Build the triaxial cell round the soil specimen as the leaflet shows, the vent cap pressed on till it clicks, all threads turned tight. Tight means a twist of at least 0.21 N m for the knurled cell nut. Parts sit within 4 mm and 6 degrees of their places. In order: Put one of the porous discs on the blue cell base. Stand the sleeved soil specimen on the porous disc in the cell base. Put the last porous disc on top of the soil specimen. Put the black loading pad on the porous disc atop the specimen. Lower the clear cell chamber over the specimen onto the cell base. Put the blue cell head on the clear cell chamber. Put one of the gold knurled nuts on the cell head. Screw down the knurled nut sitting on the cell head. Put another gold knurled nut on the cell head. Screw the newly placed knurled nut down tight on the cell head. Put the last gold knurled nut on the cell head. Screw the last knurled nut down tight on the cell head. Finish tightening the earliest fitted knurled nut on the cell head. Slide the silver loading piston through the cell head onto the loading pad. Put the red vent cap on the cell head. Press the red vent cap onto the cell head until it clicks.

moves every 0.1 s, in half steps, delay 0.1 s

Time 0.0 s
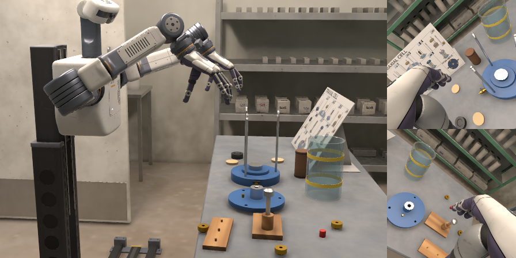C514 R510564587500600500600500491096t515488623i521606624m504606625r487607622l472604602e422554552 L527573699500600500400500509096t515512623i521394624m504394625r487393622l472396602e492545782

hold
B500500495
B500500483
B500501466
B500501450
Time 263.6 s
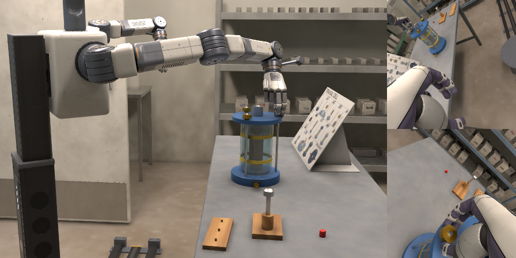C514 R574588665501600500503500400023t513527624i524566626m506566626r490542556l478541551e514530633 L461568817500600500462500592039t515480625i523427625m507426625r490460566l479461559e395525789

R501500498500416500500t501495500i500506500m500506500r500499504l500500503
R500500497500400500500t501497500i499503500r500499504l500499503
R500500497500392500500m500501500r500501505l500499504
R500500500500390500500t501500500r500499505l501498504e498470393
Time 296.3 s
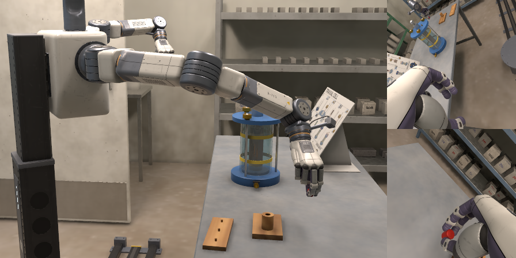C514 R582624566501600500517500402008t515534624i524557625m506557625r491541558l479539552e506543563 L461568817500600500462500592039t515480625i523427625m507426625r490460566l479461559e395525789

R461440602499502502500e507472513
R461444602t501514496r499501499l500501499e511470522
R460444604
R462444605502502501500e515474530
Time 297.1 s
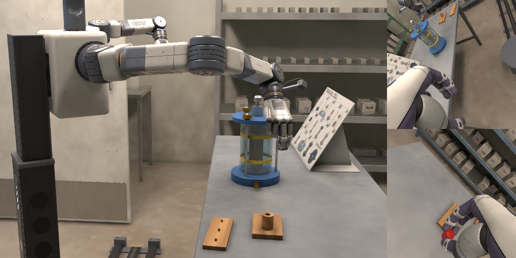C514 R568601604501600500515500401008t515534624i524556625m506557625r490543556l478542551e510532570 L461567817500600500462500592039t515480625i523427625m507426625r490460566l479461559e395524789

R460444604e519470559
R460444604499502502500e517460568
R461444602e513446577
R460444604500502500500e508438583
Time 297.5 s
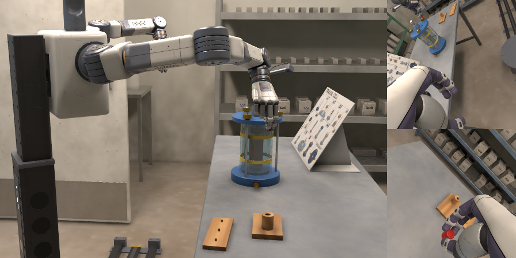C514 R559590626500600500513500401008t515534624i524556625m506557625r490543555l478542551e513527581 L461567817500600500462500592039t515480625i523427625m507426625r490460566l479461559e395525789

R462444605502502501500e502436587
R460446607502502501500e496436592
R459450605500504500500e493446595
R458458607e487450600
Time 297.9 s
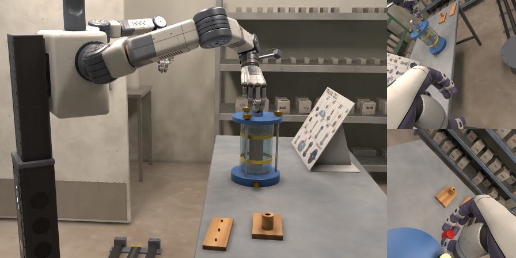C514 R552579646500600500512500401008t515534624i524556625m506557625r490543555l478542551e514515597 L461567817500600500462500592039t515480625i523427625m507426625r490460566l479461559e395524789

R459470608e485466601
R467496592502502501500e491488585
R480530556e501514552
R492544522e507520523
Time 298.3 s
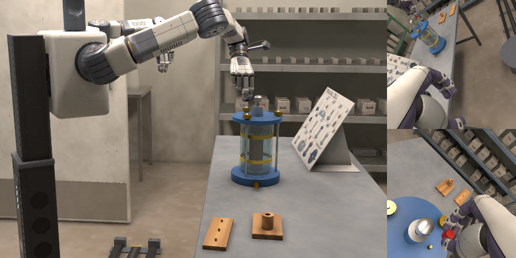C514 R545575665500600500510499401008t515534624i524556625m506557625r490543555l478542551e512508615 L461568817500600500462500592039t515480625i523427625m507426625r490460566l479461559e395525789

hold
R501510498
hold
hold
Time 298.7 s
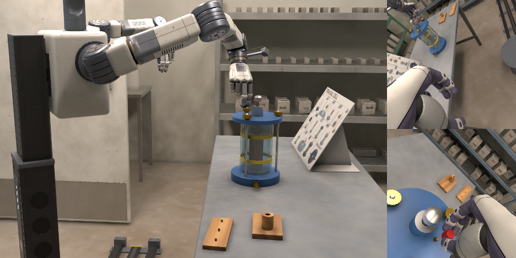C514 R544580666500600500510500400008t515534624i524556625m506557625r490543555l478542551e512511618 L461567816500600500462500592039t515480625i523427625m507426625r490460566l479461559e395524789

hold
R500500500
R502506501494500501500
R505512507487500503500
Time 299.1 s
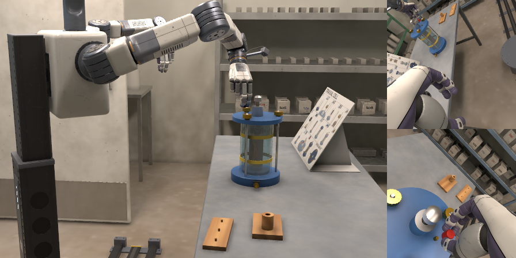C514 R544580666500600500510500400008t515534624i524556625m506557625r490543555l478542551e512511618 L461568817500600500462500592039t515480625i523427625m507426625r490460566l479461559e395524789

R507520511481500505500
R508520512481500505500
R507520508486500504500
R503518503
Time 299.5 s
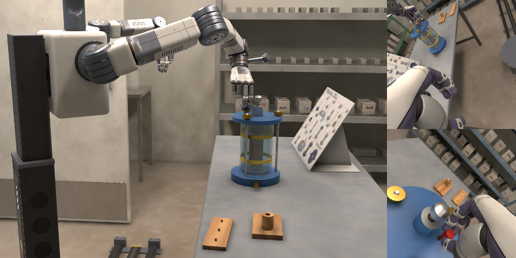C514 R545583667497599489510489401008t515534624i524556625m506557625r490543555l478542551e512514626 L461568817500600500462500592039t515480625i523427625m507426625r490460566l479461559e395524789

R501518498
R500518500
R500516500t500507498i499496498m500496498
Rt499500500i500499500m500499500
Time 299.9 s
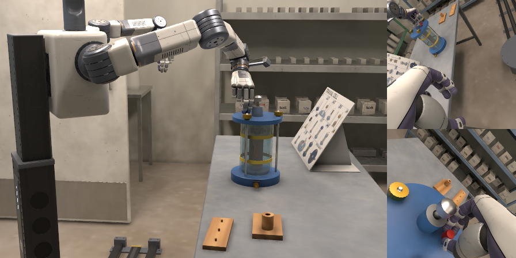C514 R546587667496599488510488401008t515534624i524556625m506557625r490543555l478542551e513517628 L461567817500600500462500592039t515480625i523427625m507426625r490460566l479461559e395524789

R500504500t500498500i500502500m500502500
Rt500496500i500504500m500504500
Rt501492500i501511500m500509500r500499502l500499501
Ri500511500m500509500r500496504l501497503
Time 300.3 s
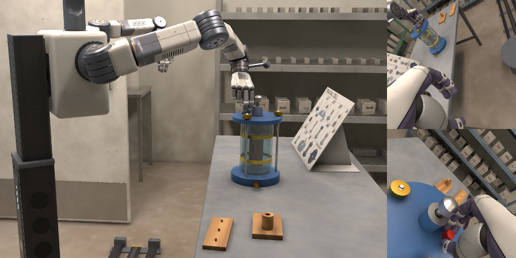C514 R546588667497599488510488401014t515531624i524559625m506561625r490543555l478542551e513517628 L461567817500600500462500592039t515480625i523427625m507426625r490460566l479461559e395524789

Rt500493500i500507500m500505500r500499505l500499504
Rt500495500i499501500r500499503l500499503
Rt500496500i500499500r500500506l501499505
R500498500
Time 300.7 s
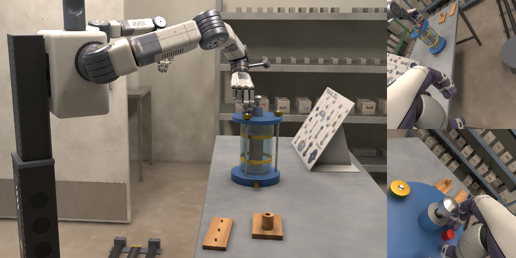C514 R546588667497599488510488401028t515524624i524568625m506568626r490541560l478540555e513517628 L461568817500600500462500592039t515480625i523427625m507426625r490460566l479461559e395524789

R500486500508500496500r500499505l501500504
R500474497518500494500r500500502l500500502
R500472487521500493500t500503501
R500480474515500497500t500504500
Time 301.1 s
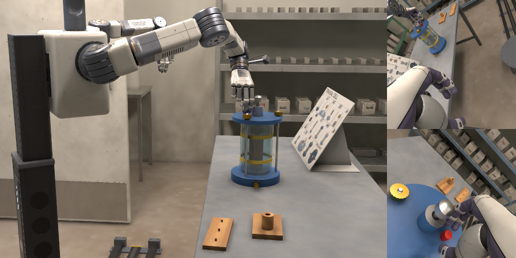C514 R546585668499600494510494401030t515522624i524567625m506568626r490540566l479539559e513515625 L461568817500600500462500592039t515480625i523427625m507426625r490460566l479461559e395524789

R499492469508500499500
R500504472
R501512480
R500514490
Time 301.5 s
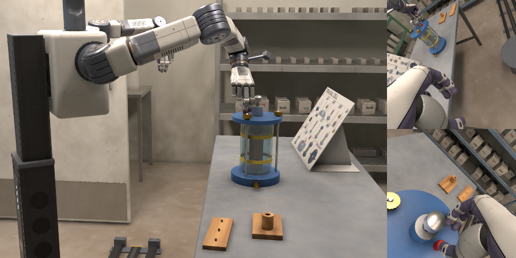C514 R546584662500600500510500400026t515526624i524567625m506568626r490540566l478539560e513513616 L461567817500600500462500592039t515480625i523427625m507426625r490460566l479461559e395524789

R499516494
R499522494t500502500
R502526494
R502530494t499503500e501506506
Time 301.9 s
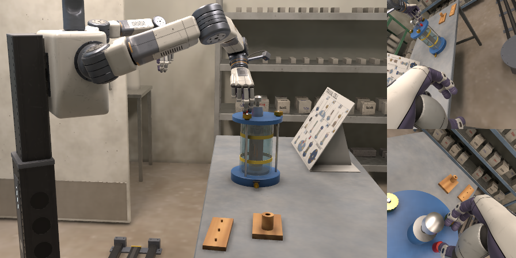C514 R545584662501600501510501400029t516523624i524567625m506568626r490540566l478539560e514513614 L460567817500600500462500592039t515480625i523427625m507426625r490460566l479461559e395524789

R502534494t499505500
R502538491t499505500
Rt499506500
R503536493t498506500
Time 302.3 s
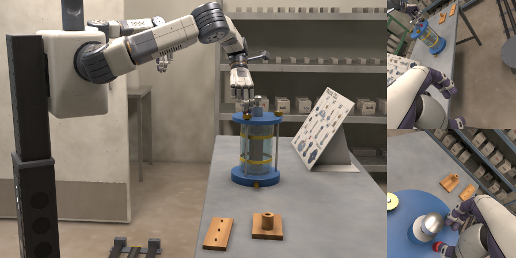C514 R545584662502600503510502401029t516524624i524567625m506568626r490540566l478539560e514513614 L460567817500600500462500592039t515480625i523427625m507426625r490460566l479461559e395525789

R504526495t498507500
R503514497
R503502500t498508500
R502494501t498508499
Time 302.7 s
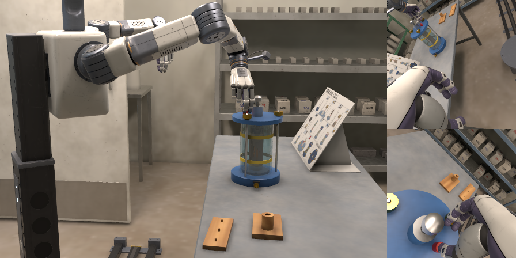C514 R545584662501600502510502401028t516524625i524567625m506568626r490540566l478539560e513512613 L461568817500600500462500592039t515480625i523427625m507426625r490460566l479461559e395525789

R500494500t498507499
Rt499503499
Rt501497500
Rt501495500
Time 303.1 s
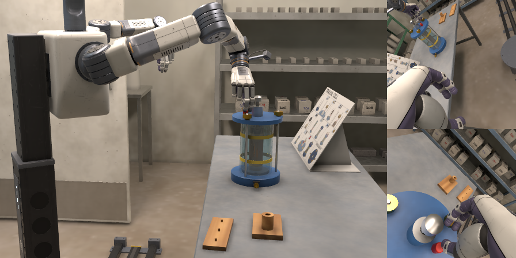C514 R546583662500600500510500400021t514531624i524567625m506568626r490540566l478539560e513512615 L461567817500600500462500592039t515480625i523427625m507426625r490460566l479461559e395525789

hold
R501500508
R499500520
R499504530t501503499i500498499m500498499
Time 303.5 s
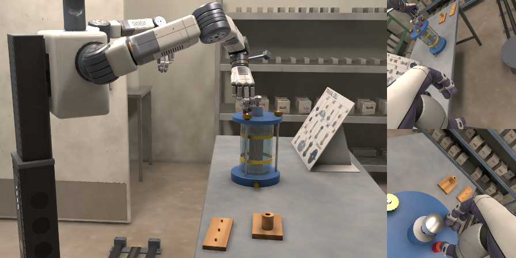C514 R546583662500600500510500400026t514527624i524567625m506568626r490540566l478539560e513512615 L461567817500600500462500592039t515480625i523427625m507426625r490460566l479461559e395524789

R499514527t501505499m500497499r500500498l501501498
R499524520t500504500i500495500m500495500r500500501l501500500
R501530508t500502501i500497501r500500501
R500526503t500502501i500497501m500496501r500500501l500500501
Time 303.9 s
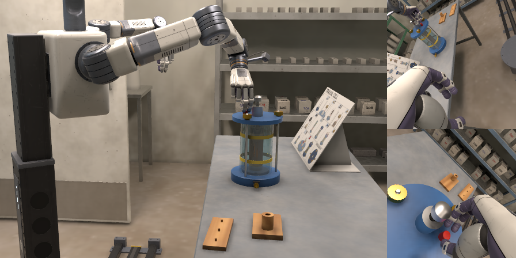C514 R545586667500600499510499400018t515531624i524564625m506564625r490540566l479539559e513514620 L461568817500600500462500592039t515480625i523427625m507426625r490460566l479461559e395524789

Rt500503500i500495500m500495500
R500504500t500504500i500494500m500495500
Rt500505500i500494500m500494500
Rt500499500i500494500m500500499
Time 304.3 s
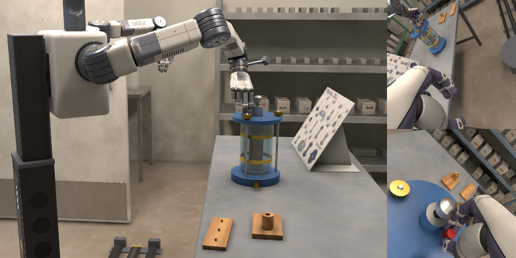C514 R545588667500600500510500400011t515533625i524559626m506559626r490540566l479539559e514516621 L461567817500600500462500592039t515480625i523427625m507426625r490460566l479461559e395524789

Rt500503499i499498499m500498499
Rt500506498i499498499m500497498r500500498l500500498
Rr500500497
Rt501505499r500500497l500500497
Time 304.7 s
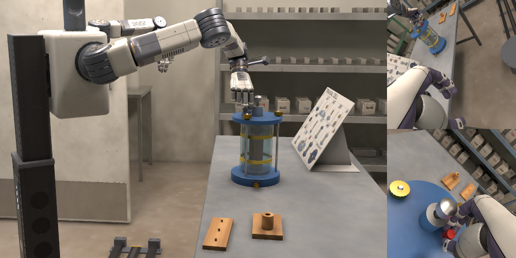C514 R546588667500600500510500400010t515533624i524557626m506559626r490540565l479539558e514516621 L461567817500600500462500592039t515480625i523427625m507426625r490460566l479461559e395525789

Rr500500497
Rl500501498
Rr500501498
hold
hold
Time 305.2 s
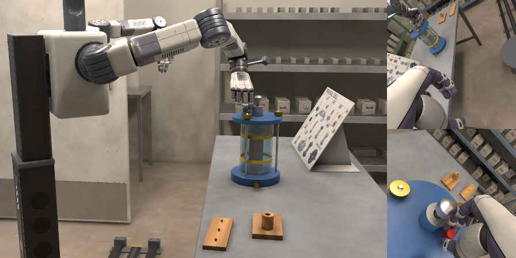C514 R546588667500600500510500400009t515533624i524557626m506559626r490541561l478540555e514516621 L461567817500600500462500592039t515480625i523427625m507426625r490460566l479461559e395525789

R500498500
R500494500
R500492500
R500492500
hold
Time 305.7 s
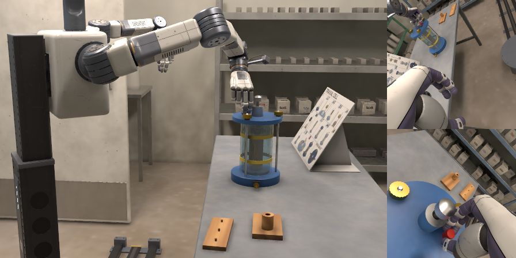C514 R546587667500600500510500400009t515533624i524557626m506559626r490541561l478540555e514515621 L461567817500600500462500592039t515480625i523427625m507426625r490460566l479461559e395525789

hold
hold
R500490500
R500484500
R500490500
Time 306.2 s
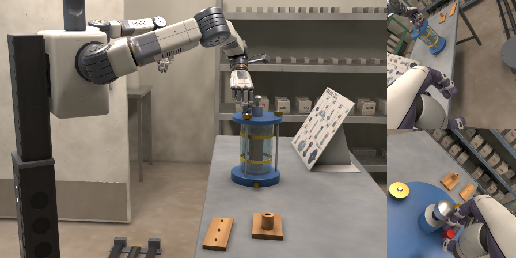C514 R546586667500600500510500400009t515533624i524557626m506559626r490541561l478540555e514515620 L461568817500600500462500592039t515480625i523427625m507426625r490460566l479461559e395525789

R500506500
R500518500
R500520500t500503499m500498499e501504506
R500514500t500501500i500499500m500499500
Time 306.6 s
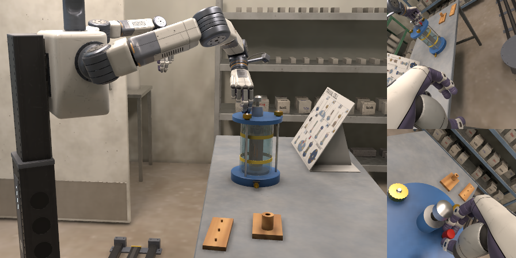C514 R546586667500600500510500400009t515533624i524557626m506559626r490541561l478540555e514515620 L461567817500600500462500592039t515480625i523427625m507426625r490460566l479461559e395525789

R500508500t500499500i500501500m500501500
Rt500497500i500503500m500503500
Rt500495500i500506500m500505500
R500500500t500491500i500511500m500509500r500500502l500500502
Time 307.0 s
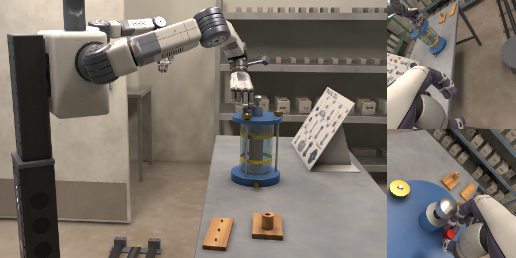C514 R546588667500600500510500400011t515532625i524558626m506559626r490541561l478540555e514515621 L461568817500600500462500592039t515480625i523427625m507426625r490460566l479461559e395525789

Rt500494500m500506500r500499503l501499503
Rt500495500i500507500
Rt500499500i500501500r500500502l501499502
Rt500502500i500499500r500500502
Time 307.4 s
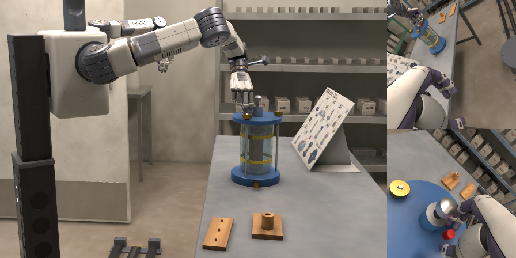C514 R546588667500600500510500400028t515525625i524569626m506567626r490540564l479539558e514515621 L461568817500600500462500592039t515480625i523427625m507426625r490460566l479461559e395525789

Rl500500501
hold
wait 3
R500480500
R501462496
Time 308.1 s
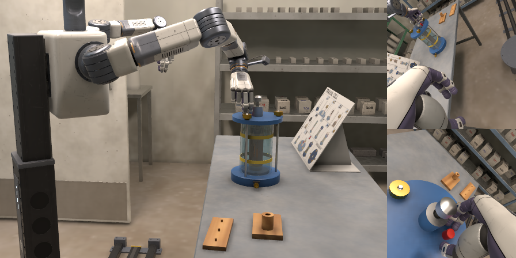C514 R545588667500600500510500400026t515526625i524568626m506567626r490540566l479539559e514515621 L461568817500600500462500592039t515480625i523427625m507426625r490460566l479461559e395525789

R501462480
R499482466
R501502467
R502512478
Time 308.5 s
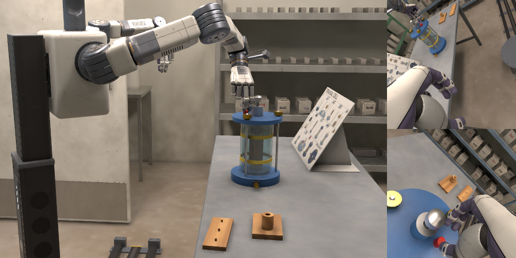C514 R545583663500600500510500400026t515526625i524568626m506567626r490540566l479539559e513513617 L461568817500600500462500592039t515480625i523427625m507426625r490460566l479461559e395525789

R502516491
R500516497
R500522497500498500500
R501526496
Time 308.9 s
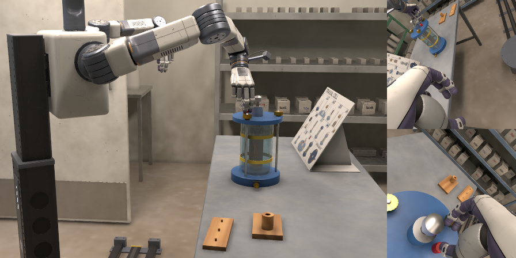C514 R546584662501600500510500400026t515526624i524568626m506567626r490540566l479539559e514513614 L461567817500600500462500592039t515480625i523427625m507426625r490460566l479461559e395524789

R502530494
R502534494
R502538494
R502542494
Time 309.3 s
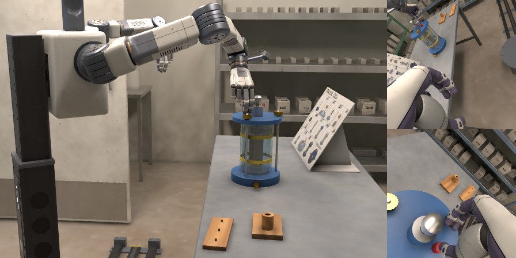C514 R545584661502600502511502401027t515525624i524568626m506567626r490540566l479539559e514513613 L460567817500600500462500592039t515480625i523427625m507426625r490460566l479461559e395524789

hold
R505540494
R505528497t498502501e500506516
R504514498e499500517
